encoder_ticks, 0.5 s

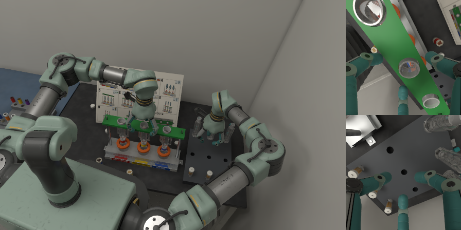R joints 102 42 -110 86 -108 94 -116, 556 -279 150, 0 1 -100, 64 -77 0, 44, tips 0 -30 146, 26 15 146, -26 15 146. L joints 101 12 -90 99 -115 111 60, 445 -13 229, 0 1 -100, 99 16 0, 76, tips 0 48 147, 38 -23 147, -39 -23 146. Torso joints 342. Base. Camera -136 -253 1008, 66 14 -74, 32 -94 10
3214,2526,794,3031,820,3114,728,44,0,-30,146,26,15,146,-26,15,146,3201,2184,1028,3174,739,3315,2734,76,0,48,147,38,-23,147,-39,-23,146,342,0,0,2048

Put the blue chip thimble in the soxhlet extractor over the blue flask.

3214,2526,794,3031,820,3114,728,43,0,-30,146,25,15,146,-26,15,146,3218,2186,1038,3167,754,3325,2722,89,0,53,147,45,-26,147,-45,-26,147,342,0,0,2048
